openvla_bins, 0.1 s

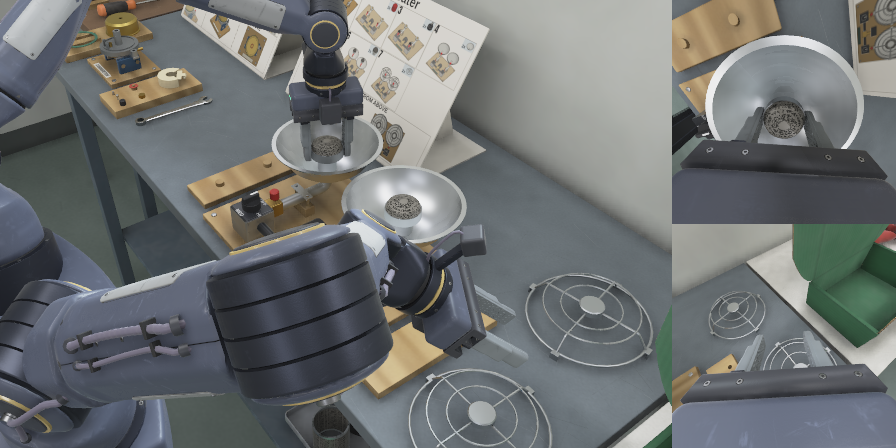R 201 129 815, 79 45 41, 3 64 -77, 54. L -15 -124 1166, 1 76 65, 98 -14 15, 55. Base. Camera 765, -1 -76 -65

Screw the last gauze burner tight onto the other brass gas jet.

128 128 128 128 128 128 126 128 128 128 128 156 152 111 128 128 128
